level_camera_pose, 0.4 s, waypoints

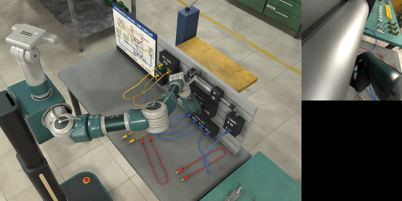R 229 1116 957, 15 91 40, 54 26 -80, 4, tips 15 33 105, 18 60 108, 7 45 63, -10 43 56, -22 42 50. Base. Camera 1277, 0 74 67, 100 0 0
R557779489515591540554526420004t500500500i500500500m500500500r500500500l500500500 B500500500

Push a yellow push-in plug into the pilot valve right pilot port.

R552774483515591539554526420012t502495501i499506499m500499510r500497507l501498505
